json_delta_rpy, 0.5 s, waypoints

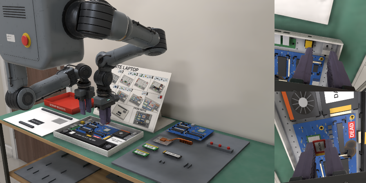R 334 41 73, 0 0 -100, -100 -4 0, 21. L 365 211 72, 0 0 -100, 100 2 0, 28. Base. Camera -691 -1025 671, 73 62 -30, 64 -77 -2

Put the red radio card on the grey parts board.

{"right": {"position": {"x": -33.5, "y": -122.2, "z": -0.5}, "rotation": {"roll": -0.1, "pitch": 0.3, "yaw": 0.0}, "grip": 0.00}, "left": {"position": {"x": 8.4, "y": -95.7, "z": -16.2}, "rotation": {"roll": -0.3, "pitch": -0.1, "yaw": 0.1}}, "base": {"forward": 0.0, "left": 0.1, "turn_left": 0.0}}
